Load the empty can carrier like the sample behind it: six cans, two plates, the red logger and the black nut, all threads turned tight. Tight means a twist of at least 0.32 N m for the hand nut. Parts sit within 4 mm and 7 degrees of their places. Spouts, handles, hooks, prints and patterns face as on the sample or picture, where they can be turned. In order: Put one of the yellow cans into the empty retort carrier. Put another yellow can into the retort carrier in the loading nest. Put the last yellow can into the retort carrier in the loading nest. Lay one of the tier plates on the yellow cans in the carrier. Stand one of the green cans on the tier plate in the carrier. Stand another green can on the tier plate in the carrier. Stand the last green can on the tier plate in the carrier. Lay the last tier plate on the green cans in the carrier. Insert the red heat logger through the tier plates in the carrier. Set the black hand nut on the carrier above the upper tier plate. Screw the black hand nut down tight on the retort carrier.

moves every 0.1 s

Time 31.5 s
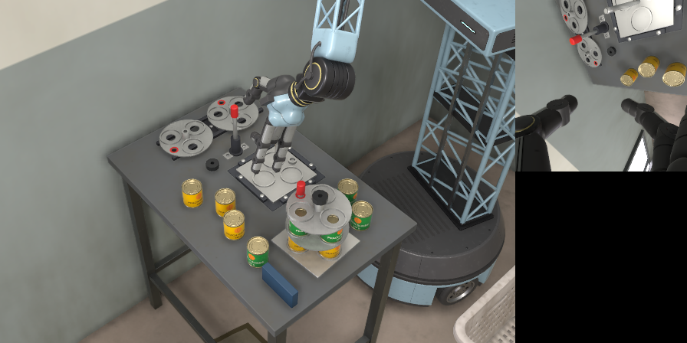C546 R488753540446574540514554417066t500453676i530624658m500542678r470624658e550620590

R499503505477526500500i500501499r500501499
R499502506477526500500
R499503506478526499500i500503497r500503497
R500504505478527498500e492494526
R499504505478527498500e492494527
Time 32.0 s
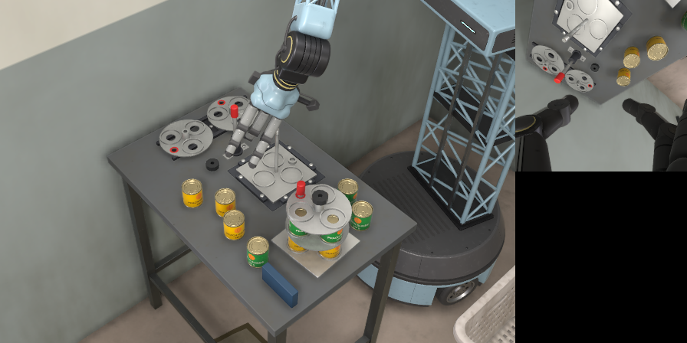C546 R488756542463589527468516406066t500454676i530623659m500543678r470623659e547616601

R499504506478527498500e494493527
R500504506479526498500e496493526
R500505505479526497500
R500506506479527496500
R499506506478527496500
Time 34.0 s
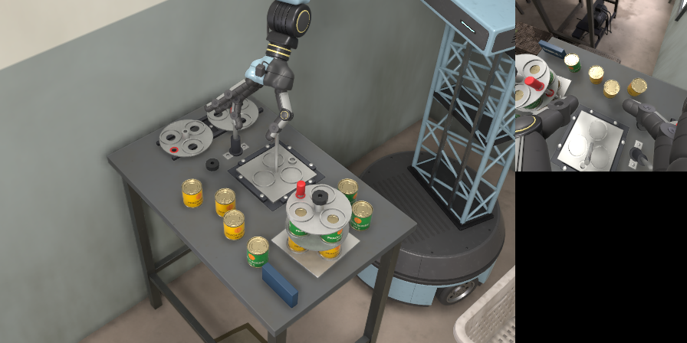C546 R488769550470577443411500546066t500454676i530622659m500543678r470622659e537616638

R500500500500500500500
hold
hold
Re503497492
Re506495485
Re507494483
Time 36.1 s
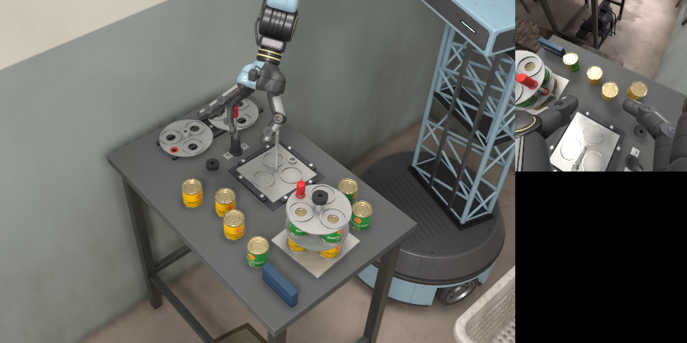C546 R483774550474576440408500540066t500454676i530622659m500543678r470622659e538617627

R470522503498490501500e470536530
R471521502498491501500e476533513
R472521502498491501500e483528492
R469526500497489500500e484533477
R463532500497487500500e480544478
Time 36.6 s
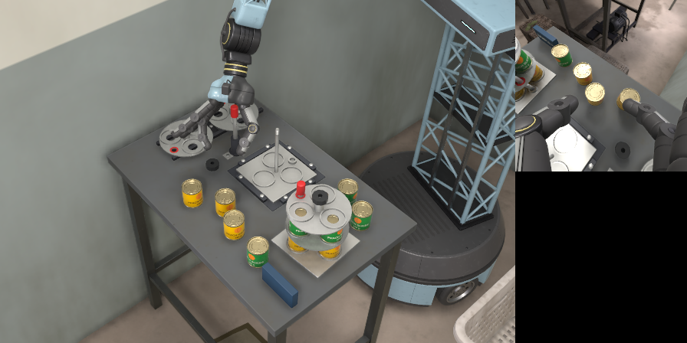C546 R466787550486573433402500521066t500454676i530622659m500543678r470622659e526634629

R460536502497487501500
R461537503497487501500
R466533503498489501500
R471529501498490501500
R479521501498493501500
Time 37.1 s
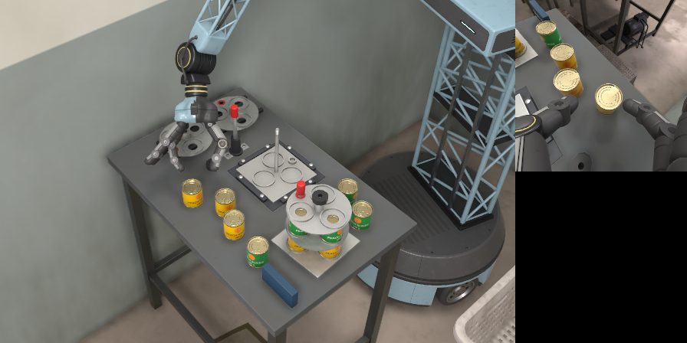C546 R448804551502570429400501498066t500454676i530622659m500543678r470622659e516663622

R487514501499496501500
R494505500
hold
hold
hold
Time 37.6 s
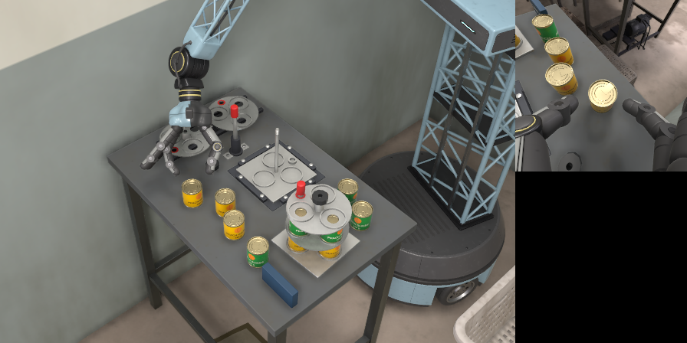C546 R446807551503570428400500496066t500454676i530622659m500543678r470622659e514669621

R500503496
R500507493
R500512488
R500515486e498516496
R500517487
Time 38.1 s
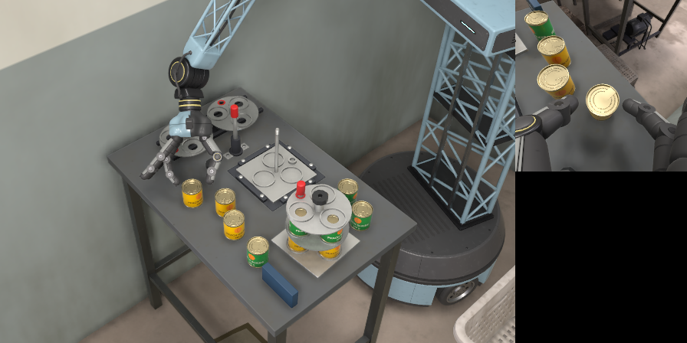C546 R446812546503570429400500496066t500454676i530622659m500543678r470622659e514674619

R499515491500501501500
R500510495
R501506497
hold
R500501500
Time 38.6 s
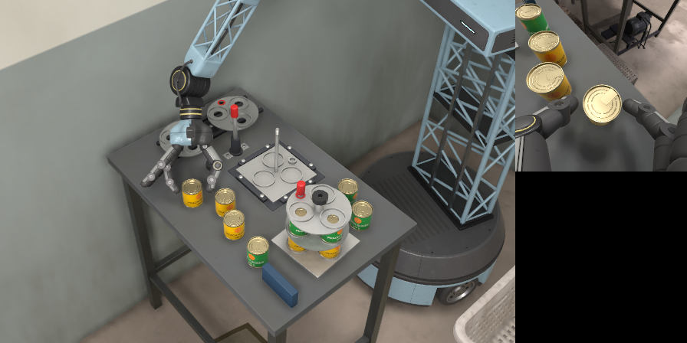C546 R446816544501570429400499497066t500454676i530622659m500543678r470622659e514679617

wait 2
Rt500502500i500502498m500499500r500502498
R501501500t500505500m500495500
hold
R500501500t500505500i500503497m500495500r500503497
R500501500t500505500m500495500
Rt500505500m500495500
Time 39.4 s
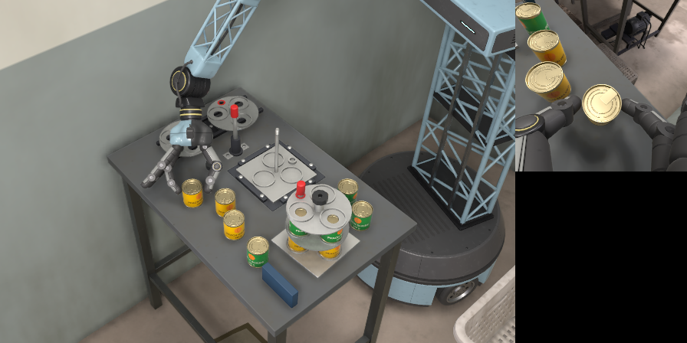C546 R446817544501570429400499497055t500459676i530621660m500538678r470621660e514679617

R501501500t500505500m500495500
Rt500501500m500499500
Rt500506498i500502498m500491498r500502498
Rt500511497i500498501m500483495r500498501
R500500500t500515496i500495504m500477493r500495504
R500496500i500493505m500478494r500493505
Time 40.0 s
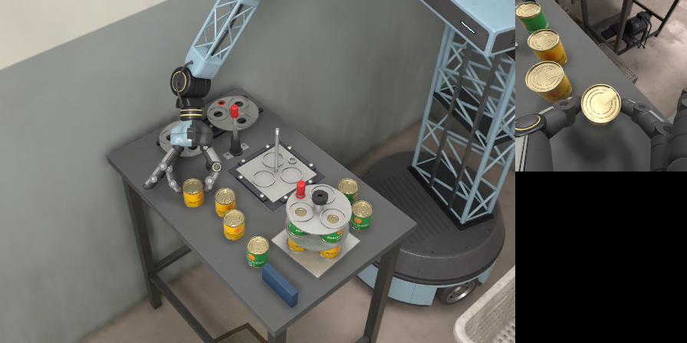C546 R446817544502570429400499497049t500462676i530616665m500535677r470616665e513679617

R500490500500501500500t500515496i500495504m500478494r500495504
R504481501500504500500i500497502r500497502
R509473503500508500500i500499500r500499500
R516467505499515500500e505453522
R520465506499520500500e507449532
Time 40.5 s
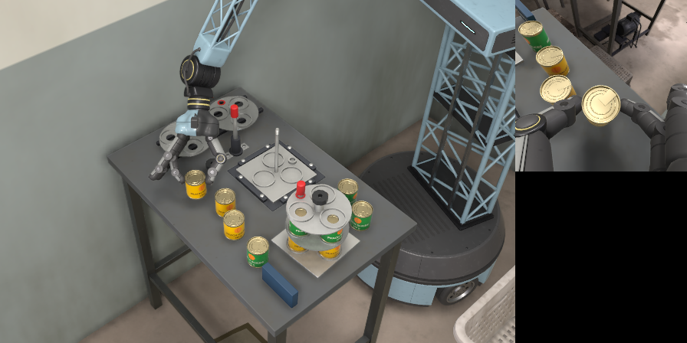C546 R449807545492569428401499510049t500463675i530605672m500534677r470605672e515664622

R520471506500518500500e506460535
R516481504500513499500e504476533
R512488503500510499500e502487526
R511488503500509499500e505484512
R513488503500509500500e508480495
